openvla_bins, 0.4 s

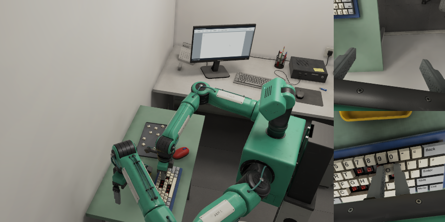R -16 327 1692, -4 81 59, 22 -57 79, 15. L -160 313 1326, -4 80 59, -43 52 -74, 110. Base. Camera 1317, 4 -80 -59

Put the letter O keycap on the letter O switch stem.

128 129 129 128 128 128 70 128 128 128 128 128 128 255 128 128 128
